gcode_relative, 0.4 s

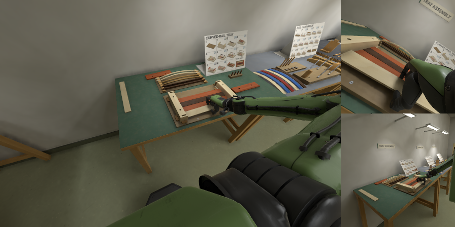R 470 -448 26, 24 6 -97, 97 -5 24, 21, tips 17 22 106, 17 72 107, 6 44 66, -10 38 59. Base. Head -23 52. Camera 120 -30 581, 57 -24 -78, -39 -92 0

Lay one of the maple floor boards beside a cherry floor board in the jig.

G91 G1 X0.4 Y-0.1 Z-0.5 A0.0 B-0.1 C-0.3 S6.3
M100 (thumb) 0.1 -3.6 1.2
M100 (index) -0.6 3.9 1.5
